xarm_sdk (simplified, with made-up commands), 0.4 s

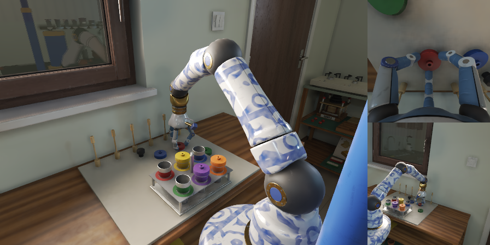R 589 -125 29, 0 1 -100, 48 88 1, 43, tips 0 -28 146, 27 15 146, -26 15 146. Base. Camera -76 410 522, 69 -59 -42, -65 -76 0
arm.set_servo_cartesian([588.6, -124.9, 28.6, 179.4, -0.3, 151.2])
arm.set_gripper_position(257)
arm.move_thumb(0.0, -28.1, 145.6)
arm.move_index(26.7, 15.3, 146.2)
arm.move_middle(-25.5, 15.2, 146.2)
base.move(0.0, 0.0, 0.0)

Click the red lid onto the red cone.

arm.set_servo_cartesian([582.5, -118.1, 57.4, 179.4, -0.3, 151.2])
arm.set_gripper_position(170)
arm.move_thumb(0.0, -11.5, 139.0)
arm.move_index(3.8, 2.3, 135.3)
arm.move_middle(-2.8, 1.9, 135.3)
